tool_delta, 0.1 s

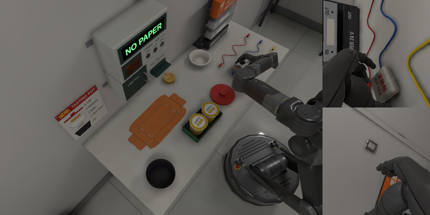R 637 501 942, -95 -2 32, 31 18 93, 96, tips 15 -12 123, 21 106 124, 4 106 125, -13 107 122, -28 104 102. L 501 1095 935, -58 81 -7, 11 -1 -99, 52, tips 15 -1 124, 15 -93 125, 6 -44 74, -10 -40 66, -22 -39 60. Base. Camera 1124, 0 87 50, 100 0 0

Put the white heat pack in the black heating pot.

R500500500 L503500505500500500499t500500500i500500500m500500500r500500500l501500500 B500500500
